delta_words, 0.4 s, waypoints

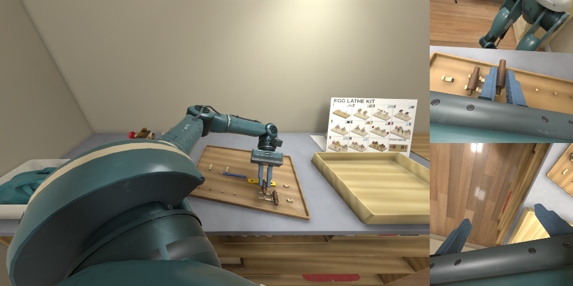R 430 163 75, 0 100 0, -54 0 84, 110. L 180 416 346, -18 57 -80, -98 0 22, 16. Base. Head 57 34. Camera 497, 0 57 82, 100 0 0

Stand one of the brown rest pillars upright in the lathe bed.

R right 0 L left 60 up 36 away 27 tipaway 0 close 16 B500500501
